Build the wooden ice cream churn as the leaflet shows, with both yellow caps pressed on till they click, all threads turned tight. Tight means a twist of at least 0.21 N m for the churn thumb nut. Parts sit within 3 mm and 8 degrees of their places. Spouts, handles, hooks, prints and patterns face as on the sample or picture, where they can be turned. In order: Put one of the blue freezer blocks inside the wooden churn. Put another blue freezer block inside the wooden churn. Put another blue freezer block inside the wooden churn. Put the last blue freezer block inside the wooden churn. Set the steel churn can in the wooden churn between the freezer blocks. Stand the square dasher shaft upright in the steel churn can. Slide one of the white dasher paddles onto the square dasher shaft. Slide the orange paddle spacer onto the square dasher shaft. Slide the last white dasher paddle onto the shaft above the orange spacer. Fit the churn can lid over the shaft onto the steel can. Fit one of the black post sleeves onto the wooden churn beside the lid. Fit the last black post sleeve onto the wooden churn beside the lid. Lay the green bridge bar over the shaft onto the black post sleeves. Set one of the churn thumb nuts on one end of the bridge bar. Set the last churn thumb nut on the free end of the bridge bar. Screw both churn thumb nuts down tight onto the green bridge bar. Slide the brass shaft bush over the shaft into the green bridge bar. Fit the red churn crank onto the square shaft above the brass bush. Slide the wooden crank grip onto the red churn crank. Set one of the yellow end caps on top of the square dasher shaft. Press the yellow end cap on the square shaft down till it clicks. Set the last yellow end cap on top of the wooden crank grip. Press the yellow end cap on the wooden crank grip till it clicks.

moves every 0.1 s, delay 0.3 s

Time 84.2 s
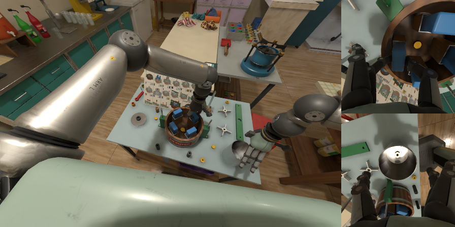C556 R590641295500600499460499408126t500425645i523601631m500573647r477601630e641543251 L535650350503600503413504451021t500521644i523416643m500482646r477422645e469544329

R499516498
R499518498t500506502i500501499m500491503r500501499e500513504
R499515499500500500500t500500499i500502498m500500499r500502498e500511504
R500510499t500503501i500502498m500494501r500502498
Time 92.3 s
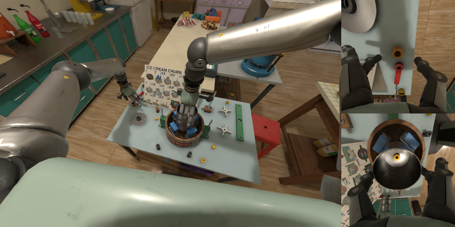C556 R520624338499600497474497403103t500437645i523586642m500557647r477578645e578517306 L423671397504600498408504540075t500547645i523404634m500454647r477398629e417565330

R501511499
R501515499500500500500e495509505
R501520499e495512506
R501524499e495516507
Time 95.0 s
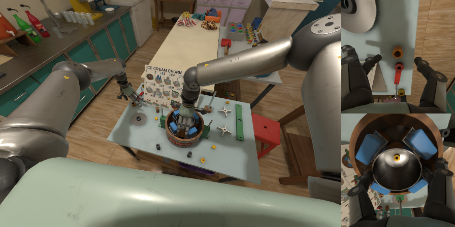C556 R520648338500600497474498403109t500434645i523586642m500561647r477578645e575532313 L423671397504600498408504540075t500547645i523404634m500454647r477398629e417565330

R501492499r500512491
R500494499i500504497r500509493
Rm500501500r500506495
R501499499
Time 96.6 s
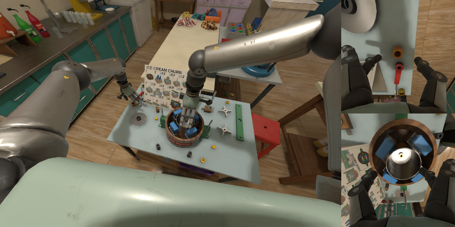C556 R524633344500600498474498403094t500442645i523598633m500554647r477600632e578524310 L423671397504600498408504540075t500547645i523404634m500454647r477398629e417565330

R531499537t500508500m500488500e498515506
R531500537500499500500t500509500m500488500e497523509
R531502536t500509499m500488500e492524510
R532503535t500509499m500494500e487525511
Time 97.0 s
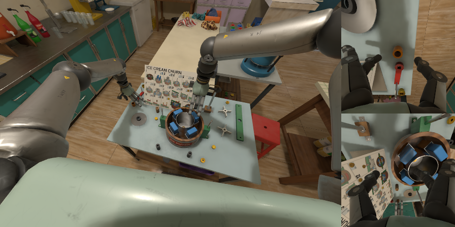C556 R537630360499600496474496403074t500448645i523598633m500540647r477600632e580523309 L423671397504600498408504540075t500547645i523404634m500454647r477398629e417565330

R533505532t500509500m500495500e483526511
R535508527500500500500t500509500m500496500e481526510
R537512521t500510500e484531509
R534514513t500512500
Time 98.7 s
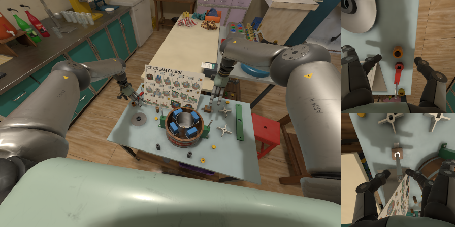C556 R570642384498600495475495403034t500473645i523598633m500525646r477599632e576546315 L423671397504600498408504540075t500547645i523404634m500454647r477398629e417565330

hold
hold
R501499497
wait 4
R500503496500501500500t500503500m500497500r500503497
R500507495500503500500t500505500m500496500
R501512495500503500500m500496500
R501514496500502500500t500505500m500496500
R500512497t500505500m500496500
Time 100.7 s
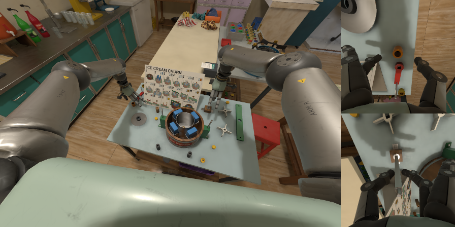C556 R570649384498600495471494404014t500483645i523598633m500515646r477599633e576550315 L423671397504600498408504540075t500547645i523404634m500454647r477398629e417565330

Rt500508497i500503497m500487495r500502498
Rt500516492i500501500m500476487r500499500
Rt500522488i500497502m500468480r500496503
R501496497i500495504m500470482r500495503
R501491497t500522489i500494505m500469481r500497503
R500482497t500521490i500493505r500498501
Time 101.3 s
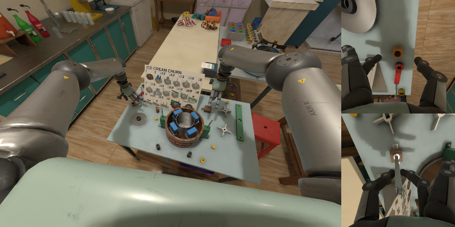C556 R570649383498600495471494404007t500486645i523597634m500510646r477597634e576550315 L423671397504600498408504540075t500547645i523404634m500454647r477398629e417565330

R499474497i500495503
R498466495i500497502r500497502
R495461492i500496502r500495503
R489459487i500495503
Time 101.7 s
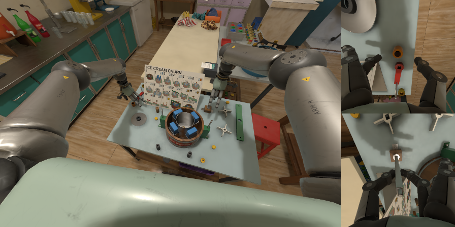C556 R570646383498600495471494404005t500487644i523591638m500510646r477590640e577548314 L423671397504600498408504540075t500547645i523404634m500454647r477398629e416565330

R483459482
R478463477499500500500i500496502r500498501
R473467474
R469472471r500498501e503477491
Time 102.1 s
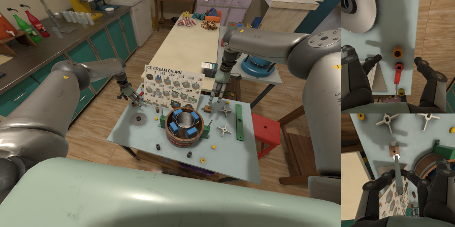C556 R568630381499600495472495404005t500487644i523586642m500510646r477585642e581537312 L423671397504600498408504540075t500547645i523404634m500454647r477398629e416565330

R467476470500499501500i500498501r500498501e500474490
R467479468499499501500e498476491
R466482467e497483494
R465485467i500498500r500498501e496488496
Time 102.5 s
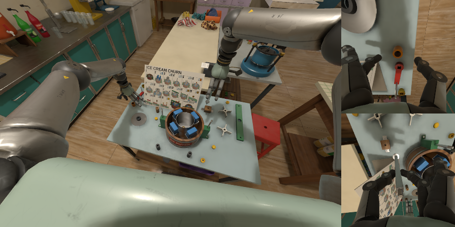C556 R556615371499600495472495404005t500487644i523582644m500510646r477584643e586525307 L423671397504600498408504540075t500547645i523404634m500454647r477398629e417565330

R466488468500499500500e492485495
R465492468i500498501e490487496
R467497469e491496501
R470506471499499501500e492503505
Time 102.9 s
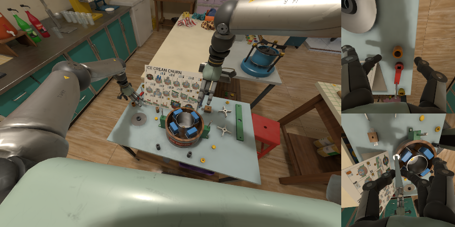C556 R541608357499600495473494404005t500487644i523580644m500510646r477582644e586516303 L423671397504600498408504540075t500547645i523404634m500454647r477398629e417565330

R475514476
R481522481
R487527486
R493528492
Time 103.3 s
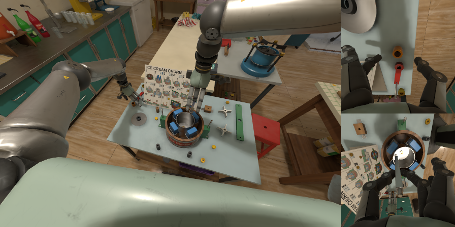C556 R527607344499600495474495404005t500487644i523578645m500510646r477581644e583512303 L423671398504600498408504540075t500547645i523404634m500454647r477398629e417565330

R498527496
R500525497
R501522498500499500500
R501519498
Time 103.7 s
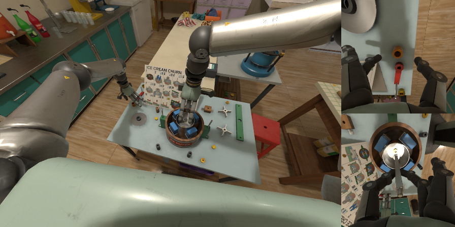C556 R520619338499600494474494404005t500487644i523578645m500510646r477581644e581519307 L423671397504600498408504540075t500547645i523404634m500454647r477398629e417565330

R501515499
R501511499
R501508499
R501505498
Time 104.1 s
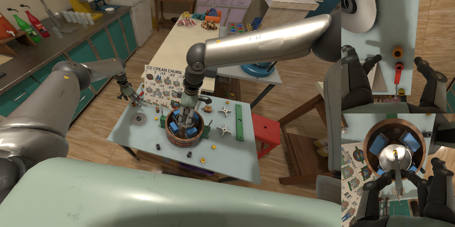C556 R520629338499600494475494403005t500487644i523578645m500510646r477581644e580526310 L423671397504600498408504540075t500547645i523404634m500454647r477398629e417565330

R501502498
R501500499
hold
hold
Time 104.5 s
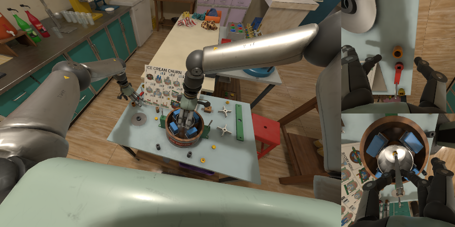C556 R520634338499600494475494403005t500487644i523578645m500510646r477581644e580528311 L423671397504600498408504540075t500547645i523404634m500454647r477398629e417565330

hold
hold
hold
R501498500
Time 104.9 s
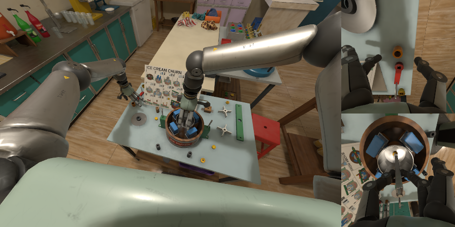C556 R520634338499600494475494403005t500487644i523578645m500510646r477581644e580529311 L423671397504600498408504540075t500547645i523404634m500454647r477398629e417565330

hold
hold
hold
hold
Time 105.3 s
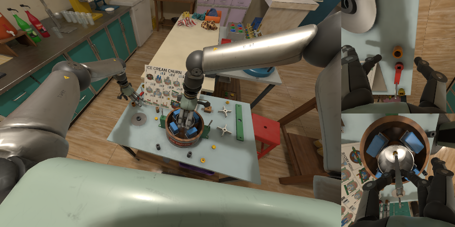C556 R520634338499600494475494403005t500487644i523578645m500510646r477581644e580529311 L423671397504600498408504540075t500547645i523404634m500454647r477398629e417565330

hold
hold
R501502499
R501505500500501500500
R501505500
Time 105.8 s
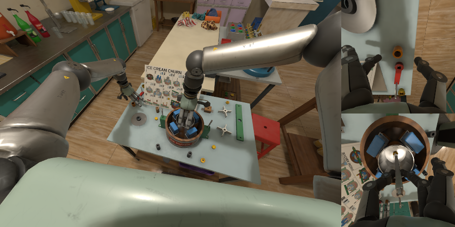C556 R520634338499600494475494403005t500487644i523578645m500510646r477581644e579529311 L423671397504600498408504540075t500547645i523404634m500454647r477398629e417565330

R500503499
R500503499
R501503499
R501503499
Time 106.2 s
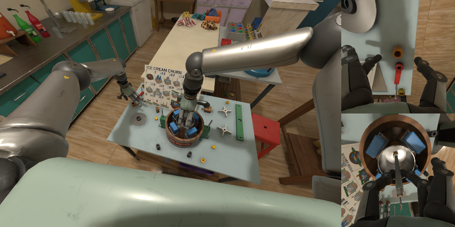C556 R520636338499600494474494404005t500487644i523578645m500510646r477581644e579530311 L423671397504600498408504540075t500547645i523404634m500454647r477398629e417565330

R501503499
R501505498
R501508498
R500509499
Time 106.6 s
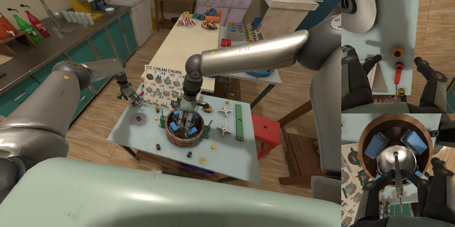C556 R520638339499600494474494404005t500487644i523578645m500510646r477581644e579531312 L423671397504600498408504540075t500547645i523404634m500454647r477398629e417565330

R500507499
R501503498
hold
hold
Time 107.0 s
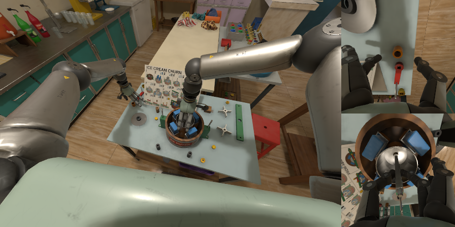C556 R520642339499600494474494404005t500487644i523578645m500510646r477581644e578534312 L423671397504600498408504540075t500547645i523404634m500454647r477398629e417565330

R501499499
hold
hold
R501500499t500511495m500483492
R501501499t500499500m500499500
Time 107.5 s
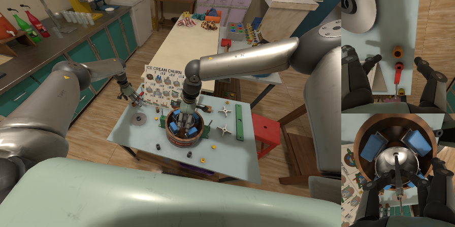C556 R520643339499600494474494404005t500487644i523578645m500510646r477581644e578534313 L423671397504600498408504540075t500547645i523404634m500454647r477398629e417565330

Rm500501500
R501500498t500499500
hold
R501499499t500499500m500500499
R501498499t500495500i500502499m500504500r500501499
R501496499t500489500i500513493m500510500r500511493
R501491498t500487500i500517490m500513500r500516490
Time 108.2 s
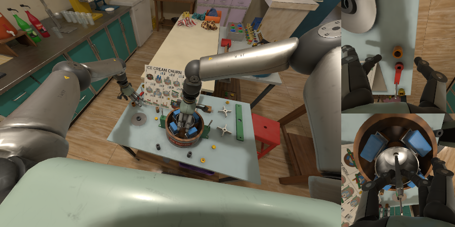C556 R520643339499600494474494404010t500485644i523578645m500513646r477581644e578535313 L423671397504600498408504540075t500547645i523404634m500454647r477398629e417565330

R500484498t500487500i500517489m500513500r500515490
R500474499t500488500i500511492m500512500r500512491
R502466499t500488500i500508493m500512500
R510462499500499500500t500488500i500505495m500512500r500505496
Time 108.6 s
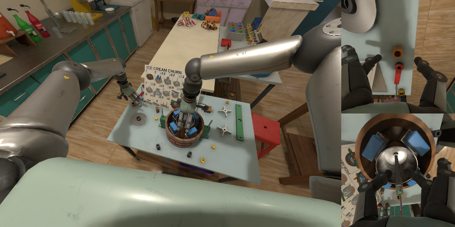C556 R520640338499600494474494404030t500475644i523591638m500523646r477592637e579534312 L423671397504600498408504540075t500547645i523404634m500454647r477398629e417565330

R521464498500498500500t500487500i500504497m500512500
R536478499500496500500t500488500m500511500
R548493499500494500500t500492500
R553502499500493500500e532497483
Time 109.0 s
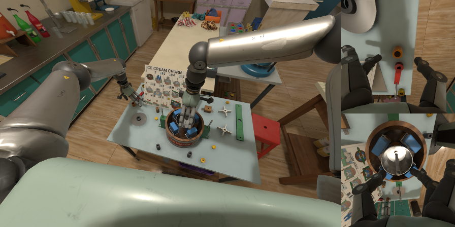C556 R523626339499600494475494403057t500462645i523601631m500537646r477602630e582526309 L423671397504600498408504540075t500547645i523404634m500454647r477398629e417565330

R555504500501492500500e530497482
R553504499501492500500
R553504499500491499500
R552507499500491499500
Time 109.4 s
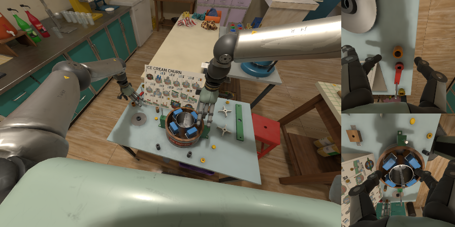C556 R543623339499600495484495401075t500453645i523603629m500545646r477602629e595521301 L423671397504600498408504540075t500547645i523404634m500454647r477398629e417565330

R552509499501491500500
R550513499501491500500e525516485
R549519499501490499500e522520488
R543528499500490499500e518524492
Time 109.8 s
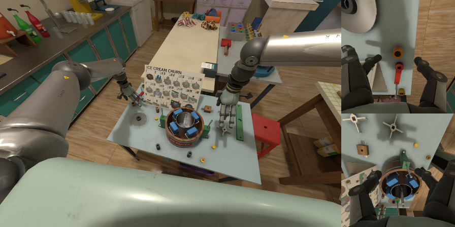C556 R566626339500600495498495400075t500453645i523602629m500546646r477602629e609522293 L423671397504600498408504540075t500547645i523404634m500454647r477398629e417565330

R536536499500491500500e514528496
R524543499501492500500e510535501
R514548499501492499500e504536506
R506550499501492499500e498534510
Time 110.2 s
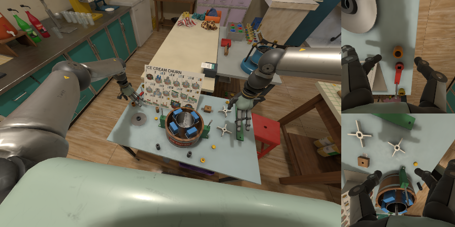C556 R586636339500600495513495401075t500453645i523602629m500546646r477602629e620530286 L423671398504600498408504540075t500547645i523404634m500454647r477398629e416565330

R500548499501493500500e497535509
R499541499501495500500e496530508
R500534498501497500500
R500524499
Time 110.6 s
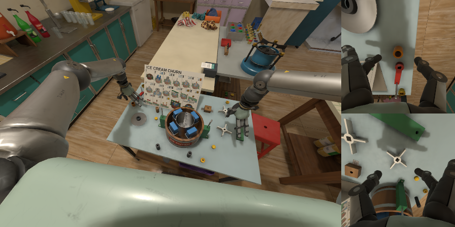C556 R591657339501600496525496403075t500453645i523602629m500546646r477602629e622544287 L423670397504600498408504540075t500547645i523404634m500454647r477398629e416565330

R500515499
R499507499
hold
hold
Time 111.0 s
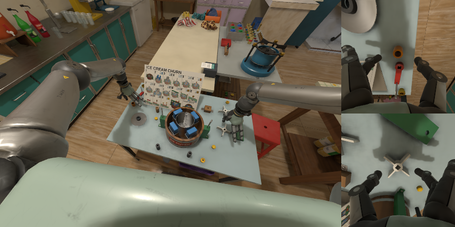C556 R591671339501600497528497404075t500453645i523602629m500546646r477602629e621554290 L423670397504600498408504540075t500547645i523404634m500454647r477398629e416565330

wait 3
R499499500
hold
R499499499
hold
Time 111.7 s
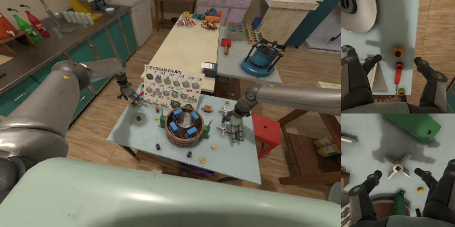C556 R591672339501600497528497404075t500453645i523602629m500546646r477602629e621555290 L423670397504600498408504540075t500547645i523404634m500454647r477398629e416565330

hold
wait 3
R499504498t500504500m500496500
R498510496t500508500m500492500
R498514496t500511500m500489500
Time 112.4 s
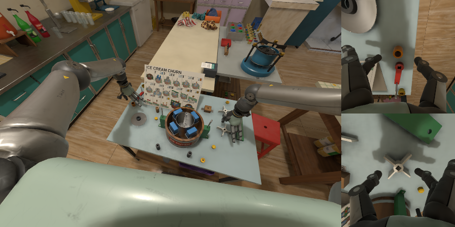C556 R591672339501600497528497404075t500453645i523602629m500546646r477602629e621555290 L423670397504600498408504540075t500547645i523404634m500454647r477398629e416565330

R499516498t500512500m500489500
R500513499t500512500m500488500
R500509499500500500500t500511500m500488500
Rt500512500m500489500
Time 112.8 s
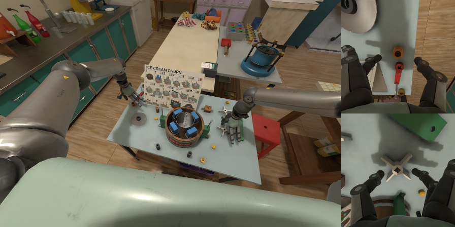C556 R590677339501600497528497404059t500460645i523602629m500537646r477602629e620558291 L423670397504600498408504540075t500547645i523404634m500454647r477398629e416565330

Rt500512500m500489500
R500499499t500511500m500490500
Rt500505499i500499501m500492498
Rt500512495i500496503m500481492r500497503
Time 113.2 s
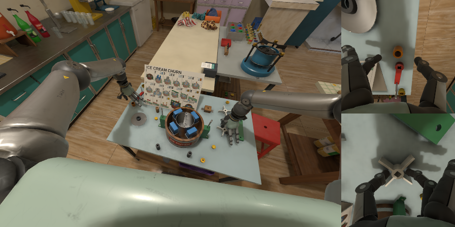C556 R590681338501600497528496404033t500473645i523602629m500524646r477602629e619560292 L423670397504600498408504540075t500547645i523404634m500454647r477398629e416565330

R500499499t500520491i500494505m500469484r500494505
R500496499t500522490i500494505m500468484r500493506
R500491499t500522491i500494505m500468484r500494505
R499483499i500494505r500494505
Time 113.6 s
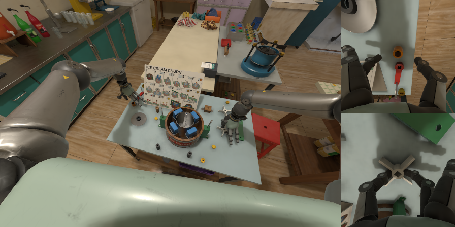C556 R590681338501600497528496404022t500478645i523600632m500519646r477601631e619560292 L423670397504600498408504540075t500547645i523404634m500454647r477398629e416565330

R499475499500499500500t500516494i500493505m500475490r500493505
R500466499t500509497i500494504m500484495r500494504
R500460499499498500500m500485495
R499455499499497500500i500496502r500497502e503473496
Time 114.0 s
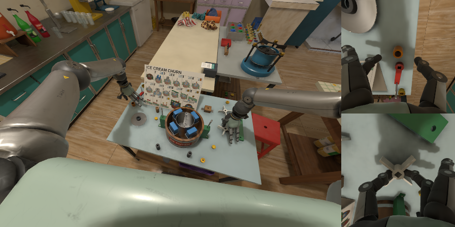C556 R590675338501600497528497404021t500479644i523593637m500518645r477593637e620558291 L423670397504600498408504540075t500547645i523404634m500454647r477398629e416565330

R498451499500497500500t500511496i500497502m500481492r500497502
R495451499500497500500t500510497i500496502m500483494r500497502
R491451499499497500500t500511496i500496502m500481492r500498501
R483454499499496500500t500514495i500498501m500478491
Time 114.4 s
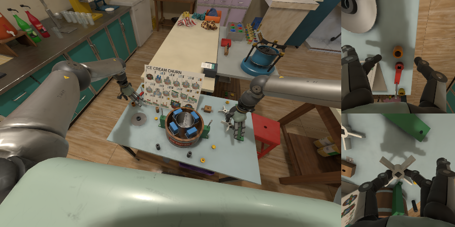C556 R590658338501600497532496405022t500479644i523587641m500519646r477588641e623549288 L423671397504600498408504540075t500547645i523404634m500454647r477398629e416565330

R474458500500496500500t500516494i500498501m500474489
R466465500500496500500t500518493i500498501m500472487r500499500e484478511
R460470499499496500500t500521492m500469485r500498501e477472515
R456476499499496500500t500517493i500498501m500474488r500497501e474477518
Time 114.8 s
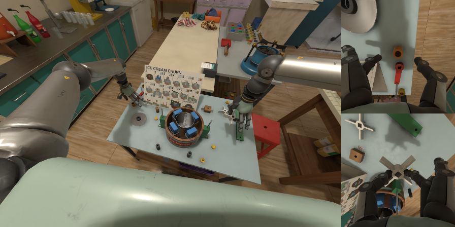C556 R585637339502600497537496407022t500479644i523583643m500519646r477585642e623539285 L423671398504600498408504540075t500547645i523404634m500454647r477398629e417566330

R453480499500496500500i500498501r500497502e472485520
R451484499500496500500r500497501e469485520
R452487499500496500500r500497501e465482519
R451489499500496501500e465485518
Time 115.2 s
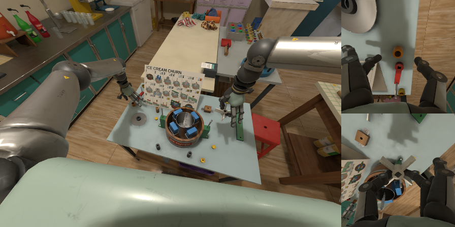C556 R567625339502600497542496409021t500479644i523581644m500518646r477583643e615528290 L423671398504600498408504540075t500547645i523404634m500454647r477398629e417565330

R451490499500496501500i500499500r500497501e466493518
R451490499500497501500e465497518
R454492498500497500500
R458494499i500498500
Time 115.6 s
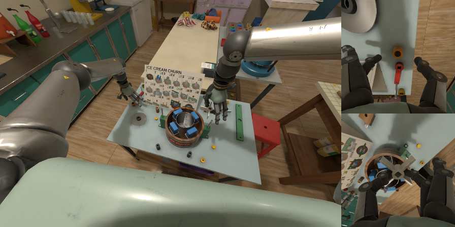C556 R546620339502600497548496412021t500479644i523580645m500518646r477579644e601521298 L423671397504600498408504540075t500547645i523404634m500454647r477398629e417565330

R464499499500498501500
R475504499500499501500
R484508498
R494508499
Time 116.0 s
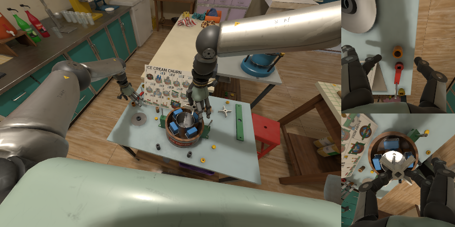C556 R526617338503600497551496414021t500479644i523578645m500518646r477578645e586519305 L423671397504600498408504540075t500547645i523404634m500454647r477398629e417565330

R499506499
hold
R501501498
hold
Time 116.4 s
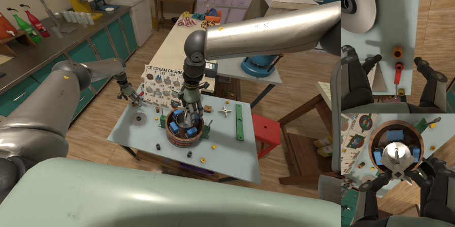C556 R520620338502600497552496414021t500479644i523577645m500518646r477578645e580521308 L423671397504600498408504540075t500547645i523404634m500454647r477398629e417565330

hold
hold
hold
R502499499
R502499498
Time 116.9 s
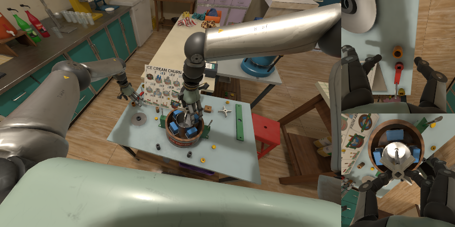C556 R520621338502600497552496414021t500479644i523577645m500518646r477578645e579522308 L423671397504600498408504540075t500547645i523404634m500454647r477398629e417565330

R502499498
hold
hold
hold
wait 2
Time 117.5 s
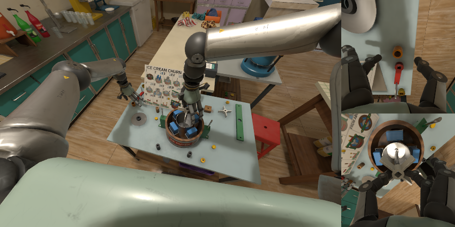C556 R520621338502600497552496414021t500479644i523577645m500518646r477578645e580522308 L423671397504600498408504540075t500547645i523404634m500454647r477398629e417565330

R501501499500499500500
R501502499500498499500
R501502499500497499500
R500501500
R500501500500498500500
R501502499500498500500
R501504499
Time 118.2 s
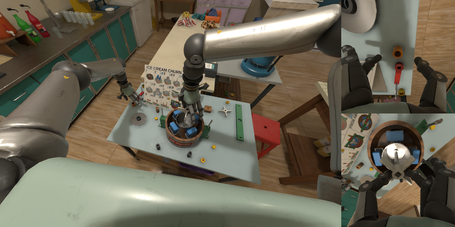C556 R520622338503600497554495416021t500479644i523577645m500518646r477578645e579522309 L423671397504600498408504540075t500547645i523404634m500454647r477398629e417565330

R501504498
R501504498
R501504499
R501505499
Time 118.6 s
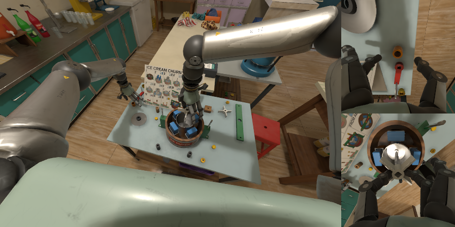C556 R520623339503600496556495417021t500479644i523577645m500518646r477578645e578523309 L423671397504600498408504540075t500547645i523404634m500454647r477398629e417565330

R501505499
R501507498
R501509498
R501514499
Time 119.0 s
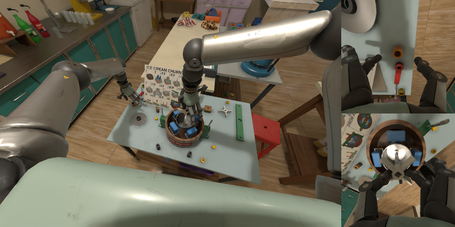C556 R520625339503600496556495417021t500479644i523577645m500518646r477578645e578524310 L423671397504600498408504540075t500547645i523404634m500454647r477398629e417565330

R501519499501501500500
R501523499e495513505
R501524498e495513505
R501523499
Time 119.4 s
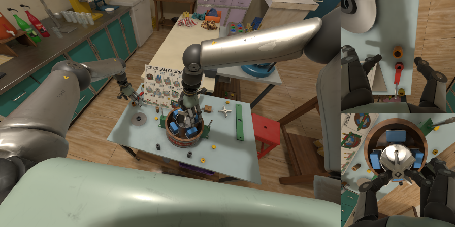C556 R520630339503600496556495417021t500479644i523577645m500518646r477578645e578527311 L423671397504600498408504540075t500547645i523404634m500454647r477398629e417565330

R501519499
R501514499
R501508498
R501504498
